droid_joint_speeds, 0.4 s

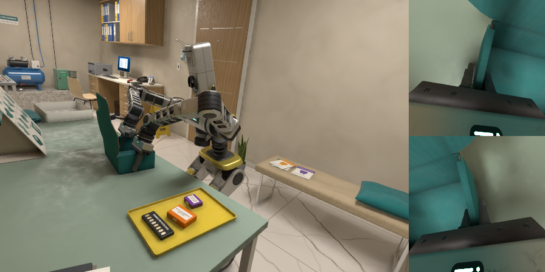R joints 108 36 -105 114 -101 76 -99, 462 -109 25, 40 0 -92, -1 -100 0, 10. L joints 126 28 -126 113 -91 62 -99, 466 123 24, 39 7 -92, 1 -100 -6, 17. Torso joints 229. Base. Camera 748 975 476, -57 -76 -31, -82 57 10

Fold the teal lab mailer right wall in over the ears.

[0.05, -0.12, -0.04, -0.05, 0.02, 0.18, 0.08, 0.86, 0.00, 0.01, -0.01, 0.01, -0.01, 0.00, 0.01, 0.85, 0.000, 0.000, 0.000, 0.000]
